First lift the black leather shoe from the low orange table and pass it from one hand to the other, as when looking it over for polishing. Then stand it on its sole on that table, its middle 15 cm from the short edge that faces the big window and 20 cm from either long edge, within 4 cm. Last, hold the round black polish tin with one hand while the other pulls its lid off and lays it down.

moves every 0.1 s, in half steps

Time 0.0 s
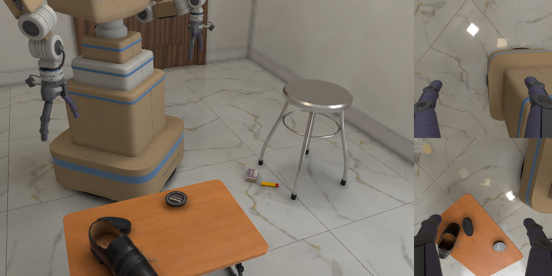C531 R394636490500600500531500595126t500426646i500574647e372514486 L489636671500600500469500405126t500575646i500426647e430597697

R500496502t500501500i500499500 L500498502t500499500i500501500
R504494498t500512500i500488500 L505496495500500498500t500488500i500512500
R509492489500502498500 L514492484497502492500i500512500
R517486476498506496500t500510499i500490499 L530488466494506487500t500490500i500511500
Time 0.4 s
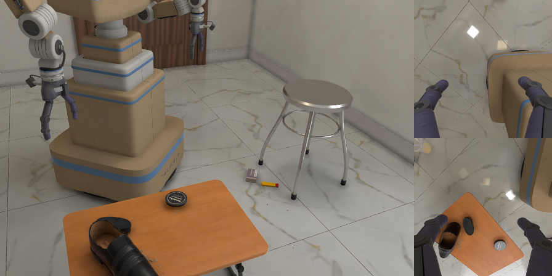C531 R395635489500600500532500595112t500436647i500564647e372514486 L490635670502600500469500405112t500565646i500436647e431597697

R529478462495508495500t500505501i500490502 L546482446491508479500t500493500i500504500
R538474451495508495500t500499500i500499500 L560478432491510473500i500504500
R542472446497510494500t500499500 L565474425488510469500t500502501i500505501
R543470444497510494500i500500499 L567472421486510470500t500493502i500522501
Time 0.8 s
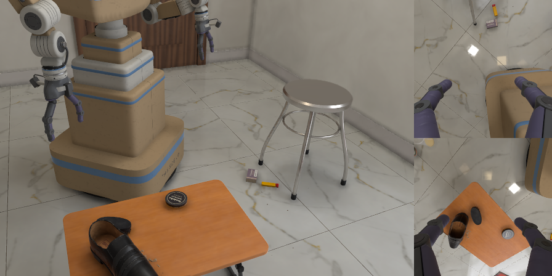C531 R403630478504600497538501592105t500438646i500559647e372513486 L504631654521597492462501408100t500560647i500443647e438598694

R543470444495512493500t500512501i500481500 L564470419486512470500t500499500i500501500
R544470446495512493500t500502500i500499500 L558468416486514470500t500489500i500514500
R544470448495510495500t500498499i500506499 L548464415484514470500t500502498i500491498
R543470444495510495500 L543458410482514470500
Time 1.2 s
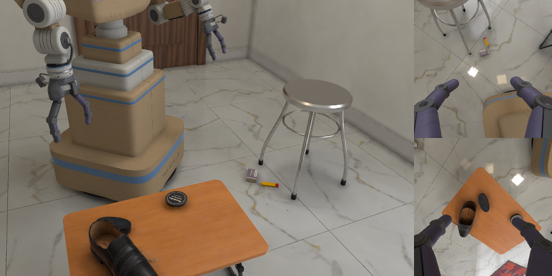C531 R412625468508600495545501590096t500442647i500555647e372513486 L515625639537591482455501411082t500552647i500453648e447597692

R543470444495510493500 L539456408480516472500i500490499
R544472446497510492500 L533454409481516474500
R544470446495510493500 L529454410481518474500
R543470444495510493500 L523452408481520474500
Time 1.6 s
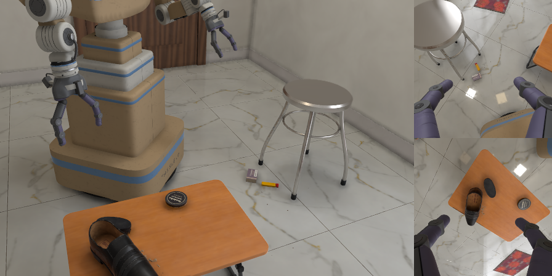C531 R421620456513599491551501586104t500439646i500560646e374518485 L523616619551580467445500416097t500557646i500444647e455596688

R543470444495510493500 L514452403479522474500
R543472444495512495500 L504452405479522476500
R543470444495512495500 L496452404479524478500e514494468
R542470446495510495500 L488454405479526480500
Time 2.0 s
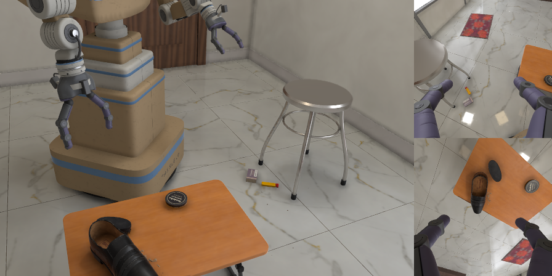C531 R430614443516598488558501582104t500439646i500560646e379529483 L525606599556565449433499426097t500557646i500443647e459594683

R542470446495510493500 L484454405479528480500
R542472450495510495500 L475460412482530482500
R540472451495510495500 L467468417482534486500e493496465
R533476461496510497500 L460476424485534490500
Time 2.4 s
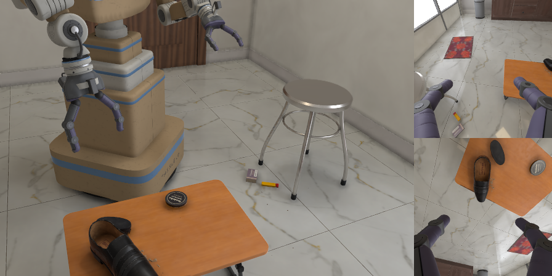C531 R440609431520597484564499577104t500439646i500560646e392537483 L519598577548550428417500444097t500557646i500443647e459593675

R523482473496508497500 L455480431487534492500
R510488485 L452488440489536493500
L451498448491538495500
L451510460496538499500
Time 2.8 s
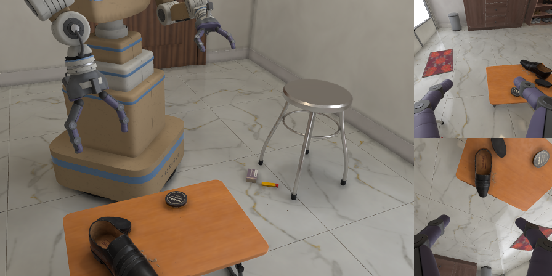C531 R443607428521596483566499575104t500439646i500560646e398536483 L510596565533543416407501464097t500557646i500443647e459592670

L454516470500536500500
L463514480502530502500
R499496504 L472510487502522502500
L483506494500512502500
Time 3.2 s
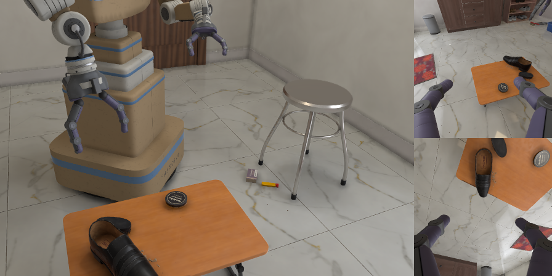C531 R443607428521596482566500575104t500439646i500560646e398536483 L501600560514544411401500485097t500557646i500443647e463590667

L492500499
hold
hold
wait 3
R497494506
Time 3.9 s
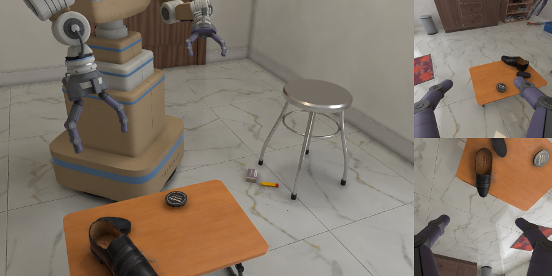C531 R443607428521596482566500575104t500439646i500560646e398536483 L501600560513544411401500486097t500557646i500443647e463590667

R497492508 L500494502
hold
L498496502
hold
hold
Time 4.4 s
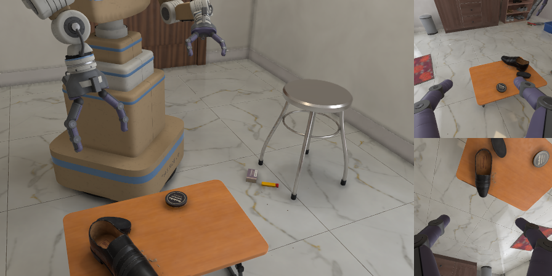C531 R442607428521596482566500575104t500439646i500560646e397536483 L501599560513544411401500486097t500557646i500443647e463590667

R499500504 L500500502
R499506504e504510499 L498508502e508506501
R497516504e504520499 L498518502e508518501
R497526504e502532498 L499528504e506532497
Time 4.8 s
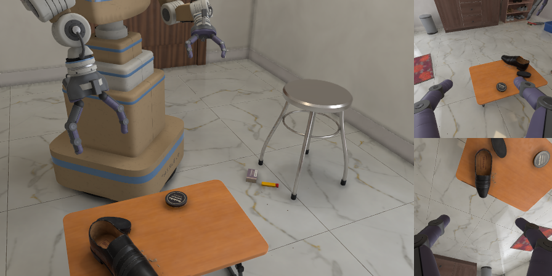C531 R442609428521596482566500575104t500439646i500560646e397538483 L501602560513544411401500486097t500557646i500443647e464591667

R499536504e502540498 L498536502e503540496
R499544504e504546498 L498544502e504546498
R499552504e504550498 L498552502500500500500e502548498
R498548502e504548498 L498550502e502548498
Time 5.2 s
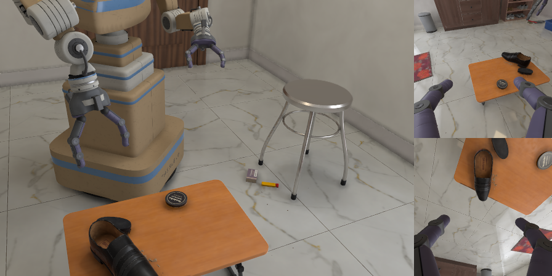C531 R442619428521596482566500575104t500439646i500560646e396547482 L501612560512544411401500486097t500557646i500443647e464601668

R498540502500500500500e504544498 L498542502e501546496
R499540504e504546498 L498542502500500500500e503546496
R497542504e502548498 L500544502e503546496
R497540504e502546498 L500542502e503546496
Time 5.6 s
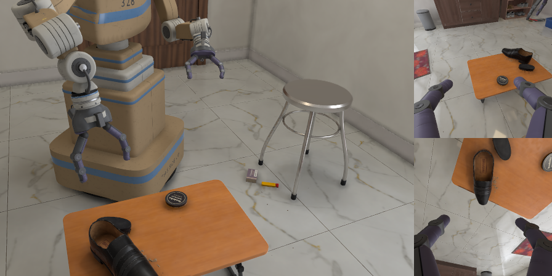C531 R442629428520596482566500575104t500439646i500560646e396556482 L501622560512544411401499486097t500557646i500443647e464611667

R499538504e502542498 L500538502e503544496
R499540504e502542498 L498540502e503546496
R498540502e502544498 L498540502e503546496
R498540502e502546498 L498540502e503546496
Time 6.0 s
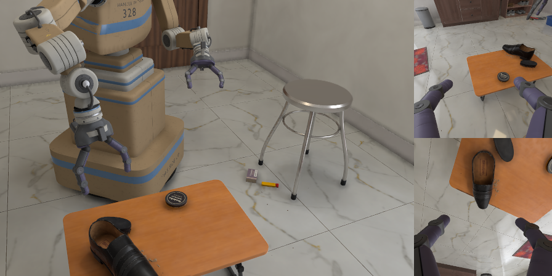C531 R442638428520596482566500575104t500439646i500560646e395565481 L501631560512544411401499486097t500557646i500443647e464621667

R499536504e502544498 L498538500e503546496
R499538504e502542498 L498538500e503546496
R498540502e502542498 L498540502e503546496
R496540502500500502500e502542498 L500542502500500502500e503546496
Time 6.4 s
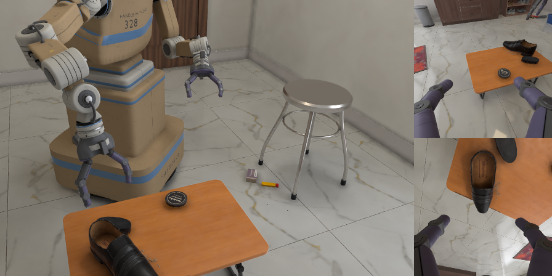C531 R442647428520596482566500575104t500439646i500560646e394573481 L501640560512544411401500486097t500557646i500443647e464631667

R496536502e502540498 L500538502e503544496
R499538504e500542498 L498538502e504546498
R499542504e498542498 L498540502e502548498
R499542504e498542498 L500542502e502548498
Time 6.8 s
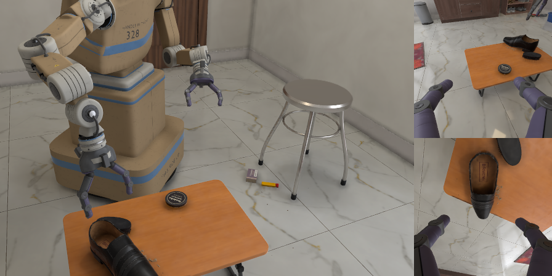C531 R442656428519597482566501575104t500439646i500560646e394581480 L501649560512545411401499486097t500557646i500443647e465641667

R498538502e498540498 L500540500e502546498
R498536502500500498500e498538498 L500536500e504546498
R498534502e498536498 L500536500e502546498
R500534502e500534498 L500536502500500498500e502546498
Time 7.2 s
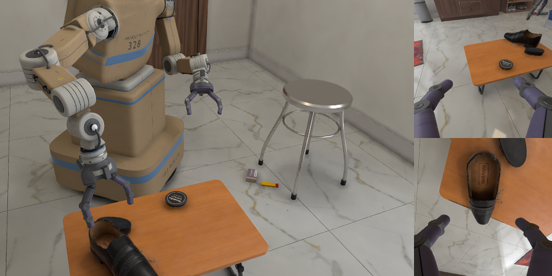C531 R442664428520596482566500575104t500439646i500560646e393588479 L501657560512544411401499486097t500557646i500443647e465650666

R500530502e500530498 L500532502e503546496
R498522502e498524498 L500522502e505542493
R498512502498500498500e498516498 L500510500e505528493
Re496506501 L500502500498500498500
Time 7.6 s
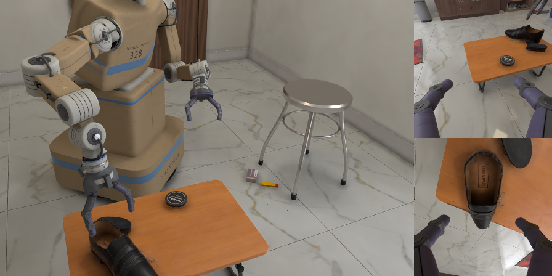C531 R443670428520596482566500575104t500439646i500560646e392592479 L501663560512544411401500486097t500557646i500443647e466659665

R497498504
hold
hold
hold
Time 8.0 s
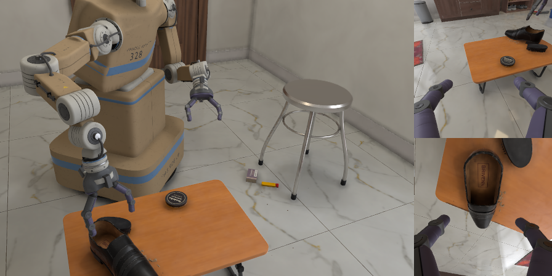C531 R443670428521596482566500575104t500439646i500560646e392592479 L501663560513544411401500486097t500557646i500443647e466659665

R502510498 L498498502
R507524493
R515544488
R516556486500500500500
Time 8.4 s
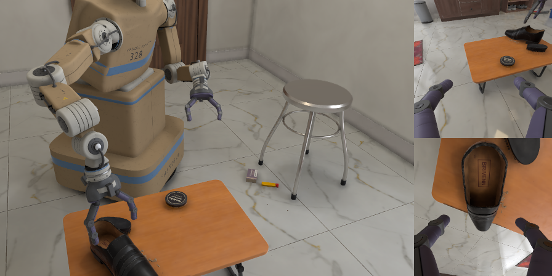C531 R444675426521596482566500575104t500439646i500560646e395599479 L501663560513544411401500486097t500557646i500443647e465659665

R517562490
R511560493
R504550498
R500542500t500509500i500493500
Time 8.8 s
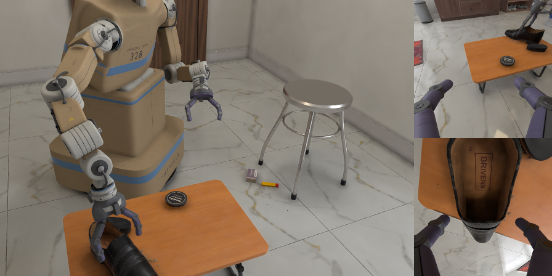C531 R447689424521596482566500575104t500439646i500560646e403608480 L501663560513544411401500486097t500557646i500443647e465659665

R498530502t500515500i500487500
R498516502i500487500
R498506502t500506500i500487500
Rt500494500i500487500
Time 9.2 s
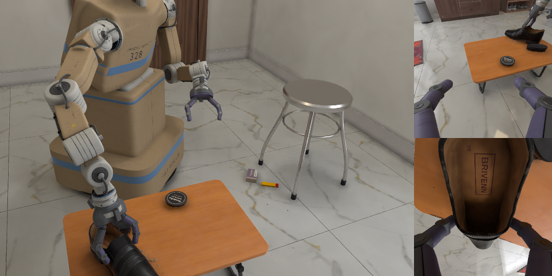C531 R447693424521596482566500575076t500452646i500545646e404610480 L501663560513544411401500486097t500557646i500443647e465659665

Rt500491500i500498500
Rt500505501i500484499
Rt500522499i500468493
Rt500531496i500457487
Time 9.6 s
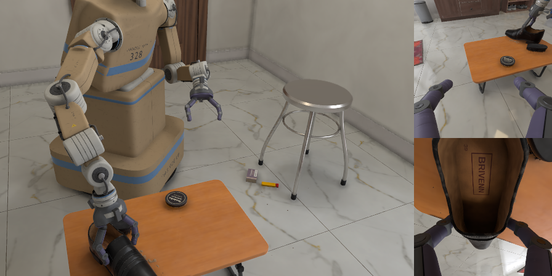C531 R447693424521596482566500575072t500451646i500539646e405610480 L501663560513544411401500486097t500557646i500443647e465659665

hold
Rt500534494i500455484
Rt500534493i500456484
hold
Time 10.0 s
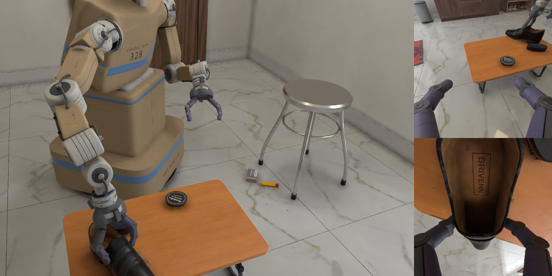C531 R447693424521596482566500575063t500455646i500535646e404610480 L501663560513544411401500486097t500557646i500443647e465659665

hold
hold
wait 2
R499492504
hold
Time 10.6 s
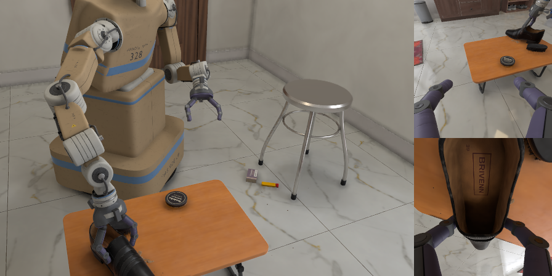C531 R447693424521596482566500575062t500456646i500535646e404610480 L501663560513544411401500486097t500557646i500443647e465659665

R498492502
hold
hold
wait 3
R499482504 L502502500
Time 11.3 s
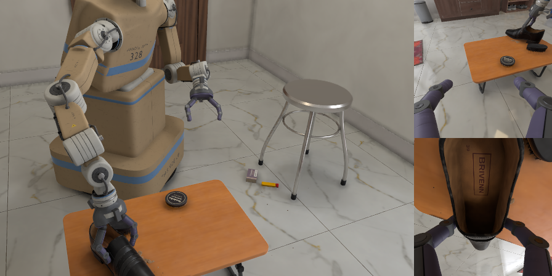C531 R447693424521596482566500575062t500456646i500535646e404610480 L501663560513544411401500486097t500557646i500443647e465659666

R499468504 L506510497
R498448502 L509518495
R503434506 L513526492502498500500
R512428517500504500500 L517532490
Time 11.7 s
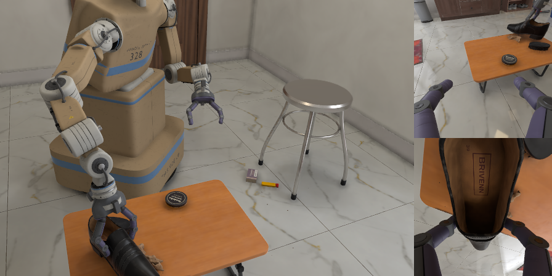C531 R447684424521596482566500575062t500456646i500535646e402606479 L503667559513544411401500486097t500557646i500443647e466659665

R526436533500508500500 L517534488500498500500
R545450551500514500500 L517536488500498500500
R559464567500518500500e514494498 L517536490
R566476576502520498500e524498499 L517536490500498502500
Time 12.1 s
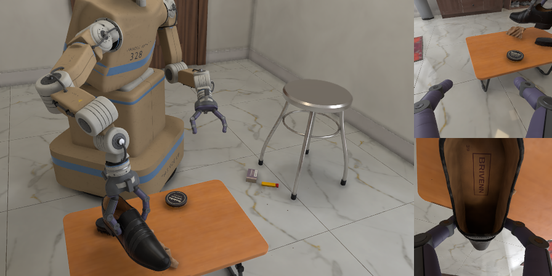C531 R454675432519596480571501570062t500456646i500535646e401603479 L506674556514545412401500485097t500557646i500443647e467658664

R567482582502522498500e534504500 L517534490
R568492588502524500500e548510500 L513530490502498500500
R570498590500524500500e559502501 L511524493
R568502590502524500500e569490501 L507514495
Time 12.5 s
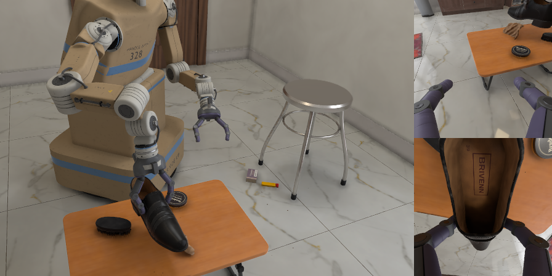C531 R470674451515596477583501556062t500456646i500535646e409603479 L510682554514545412401500484097t500557646i500443647e469657663

R564502589502524500500e571478503 L504504499500498500500
R564502591502526500500e582474508
R564500589500526500500e593474516
R564500589500526500500e600476526
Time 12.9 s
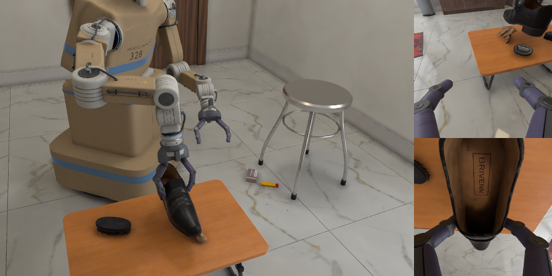C531 R483675469511596475591500541062t500456646i500535646e425598480 L511683553515546412401500483097t500557646i500443647e469657662

R566502588500526500500e603478535
R563504587500526500500e600478544
R564502589500526500500e606476557
R564502591500526500500e599476566 L500498498
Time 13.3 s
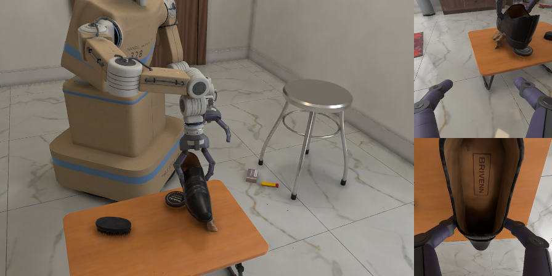C531 R495677484507596473597500526062t500456646i500535646e446593489 L511683553515546412402500483097t500557646i500443647e469657662

R564502591500524500500e596478577 L500500498
R559506583500522498500e585482580 L499504494
R551512572500520500500e573492582 L499508492
R541522555500514500500e555504572 L500510488
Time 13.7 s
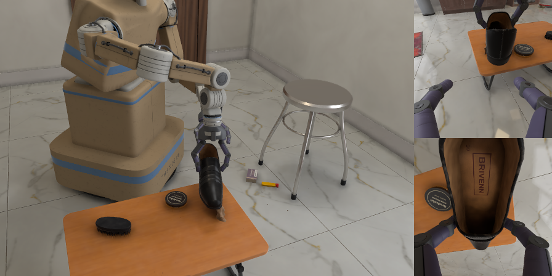C531 R508679502502596472600500509062t500456646i500535646e464589505 L511684552515546412402500483097t500557646i500443647e469657661

R532534542e540520557 L502514488
R520538530500502498500e525530541 L502512488
R513538523e516530532 L500514488
R508530515 L500512488
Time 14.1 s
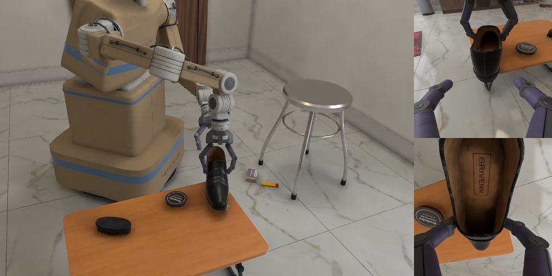C531 R515688510501596472600500504062t500456646i500535646e470594514 L511688549515546412401500483097t500557646i500443647e470656659

R505522509 L501512490
R503512506 L501506492
R498506502t500523497i500467490 L499504496e514494496
Rt500508499i500488498 L500500498
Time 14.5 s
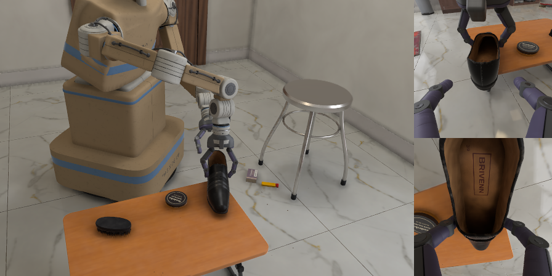C531 R516692511501596472600500504062t500456646i500535646e471597517 L511690547515546412401500483097t500557646i500443647e471654657

R498496500t500499500i500501500
Rt500497500i500503500
Rt500496500i500504500
Rt500485500i500520500
